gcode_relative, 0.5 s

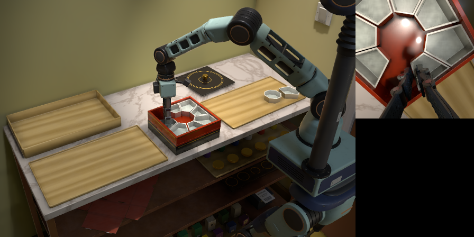R 510 317 901, -8 3 -100, -93 37 9, 13. Base. Camera -617 995 1830, 69 -44 -58, -54 -84 1

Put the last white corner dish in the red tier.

G91 G1 X-0.3 Y-0.8 Z28.9 A0.0 B0.0 C0.2 S13.0
